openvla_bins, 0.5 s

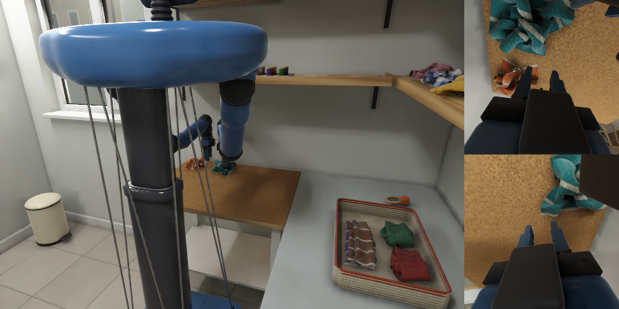R -33 45 1577, 4 90 43, 24 -43 87, 38. L -141 15 1644, 4 90 44, -23 44 -87, 38. Base. Camera 1460, -2 -94 -35

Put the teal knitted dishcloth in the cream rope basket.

131 163 151 119 130 132 94 128 128 128 128 128 128 104 128 128 128
